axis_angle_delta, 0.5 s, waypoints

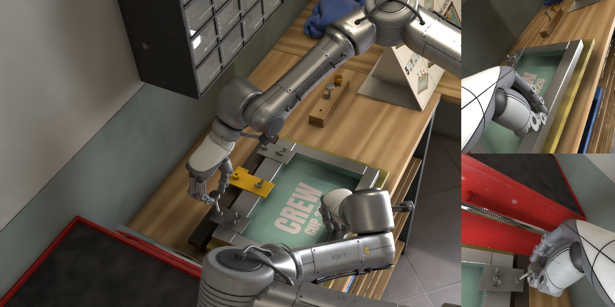R 712 -16 947, 0 0 -100, 47 88 0, 17, tips 16 35 133, 26 68 135, 7 69 135, -11 46 60. L 435 -84 878, 1 -1 -100, -74 67 -1, 0, tips 18 -46 132, 24 -57 134, 6 -58 134, -11 -61 131. Base. Camera 222 631 1926, 38 -57 -73, -88 -45 -11

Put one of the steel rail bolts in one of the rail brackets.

right position: 0.1 0.0 -3.5; rotation: 0.20 -0.35 -0.91 0.2; gripper: 0.2; thumb: -0.1 0.9 -0.2; index: -0.1 -0.4 -0.1; middle: 0.0 -0.5 -0.2; ring: 0.0 -0.1 0.0
left position: 0.0 0.1 -1.1; rotation: 0.47 0.24 0.85 0.5; thumb: 0.0 -0.4 -0.1; index: 0.0 0.0 0.0; middle: 0.0 -0.1 0.0; ring: 0.0 -0.1 0.0
base: 0.0 0.0 0.0
